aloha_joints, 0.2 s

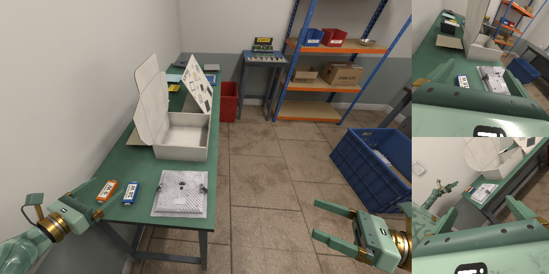R joints -30 33 25 123 -85 73 -77, 321 -266 192, 48 85 -19, 78 -52 -35, 110. L joints -28 22 20 127 92 -36 142, 396 310 164, 90 -39 -20, -37 -92 12, 110. Torso joints 367. Base. Camera 140 3 611, 74 3 -67, 4 -100 0
[-0.492, 0.388, 0.349, 2.209, 1.600, -0.629, 2.485, 1.00, -0.516, 0.584, 0.444, 2.150, -1.483, 1.281, -1.345, 1.00, 0.367, 0.000, 0.000, 0.000]

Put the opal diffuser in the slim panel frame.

[-0.498, 0.387, 0.353, 2.210, 1.613, -0.628, 2.473, 1.00, -0.521, 0.582, 0.446, 2.156, -1.483, 1.280, -1.345, 1.00, 0.367, 0.014, -0.007, -0.049]
